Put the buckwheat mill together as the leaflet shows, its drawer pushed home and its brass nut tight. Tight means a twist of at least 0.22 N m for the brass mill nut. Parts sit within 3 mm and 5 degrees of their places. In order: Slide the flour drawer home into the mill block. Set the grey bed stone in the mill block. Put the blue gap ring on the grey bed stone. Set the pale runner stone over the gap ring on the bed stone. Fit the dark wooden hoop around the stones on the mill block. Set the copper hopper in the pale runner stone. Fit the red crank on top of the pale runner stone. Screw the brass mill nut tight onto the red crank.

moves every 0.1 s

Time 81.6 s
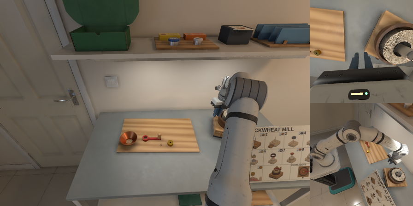C538 R595656417492600499598509520016e568560338

R444508490498502509500
R444508490498503509500
R444508490499503510500
R444508490499502510503
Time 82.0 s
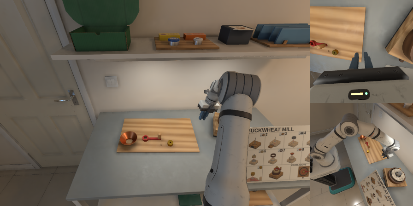C538 R572659413479598497596521515016e560556337

R444507490498502509500
R444507491498502509500
R444508491499503510500
R444508490499503510500
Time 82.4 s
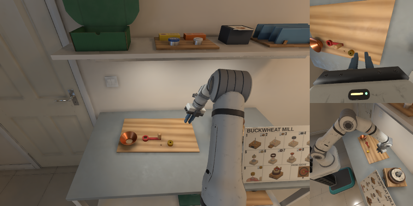C538 R548663409466594496593534512019e553553337

R444507490499502509503
R444507490499502509500
R445507491500502509500
R445507491500503510500
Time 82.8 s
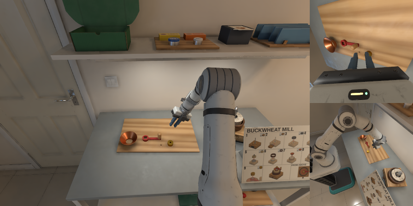C538 R525666405454589496589546508022e545552337

R445507490499503510500
R445508490499502510500
R444507491500502509503
R444507491500502509500
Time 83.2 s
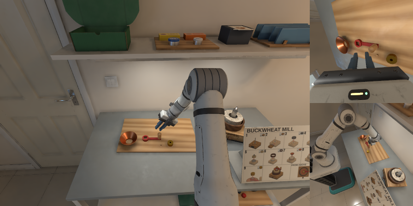C538 R501669401443582497582557505022e536553338

R444507491500503509504
R445507491500503510500
R449506491500502509500
R467504494500501506500
